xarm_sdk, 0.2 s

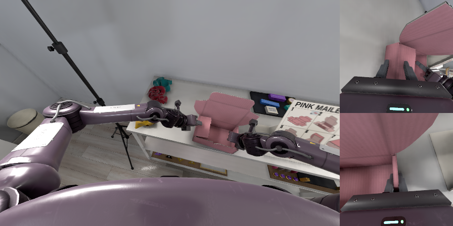R 383 -355 25, 52 -19 -84, -32 -95 1, 10. L 439 -144 70, 25 -70 -67, -24 -72 66, 40. Base. Head 0 54. Camera 125 1 612, 58 0 -81, 0 -100 0
right.set_servo_cartesian([382.7, -355.5, 24.8, 179.0, -33.3, -18.2])
right.set_gripper_position(76)
left.set_servo_cartesian([439.0, -143.6, 69.7, 135.6, -20.5, 0.4])
left.set_gripper_position(311)
base.move(0.0, 0.0, 0.0)
head.move(0.0, 54.4)

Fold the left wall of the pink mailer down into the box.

right.set_servo_cartesian([385.8, -352.0, 22.6, 179.2, -34.7, -17.7])
right.set_gripper_position(63)
left.set_servo_cartesian([439.8, -153.0, 63.1, 150.0, -26.0, -4.3])
left.set_gripper_position(313)
base.move(-0.1, -0.1, 0.0)
